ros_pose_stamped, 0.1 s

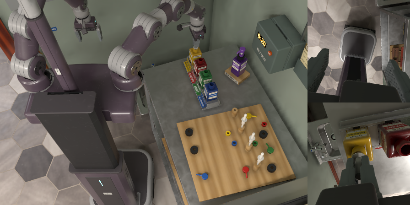R 489 -484 188, 0 0 -100, -96 -28 0, 11. L 411 47 335, 0 0 -100, 0 -100 0, 94. Base. Camera -732 -400 1511, 54 8 -84, 3 -100 -8
right_pose: {position: {x: 0.4894, y: -0.4839, z: 0.1877}, orientation: {x: -0.801, y: 0.598, z: 0.001, w: 0.001}}
right_gripper: {position: 0.0110}
left_pose: {position: {x: 0.4114, y: 0.0470, z: 0.3354}, orientation: {x: -1.000, y: 0.000, z: 0.001, w: 0.001}}
left_gripper: {position: 0.0940}
base: {forward: 0.0000, left: 0.0000, turn_left: 0.000}

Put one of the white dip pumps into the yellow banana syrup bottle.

right_pose: {position: {x: 0.4902, y: -0.4837, z: 0.1821}, orientation: {x: -0.802, y: 0.598, z: -0.001, w: 0.001}}
right_gripper: {position: 0.0083}
left_pose: {position: {x: 0.4115, y: 0.0470, z: 0.3353}, orientation: {x: -1.000, y: 0.000, z: 0.000, w: 0.000}}
base: {forward: -0.0001, left: 0.0000, turn_left: 0.000}
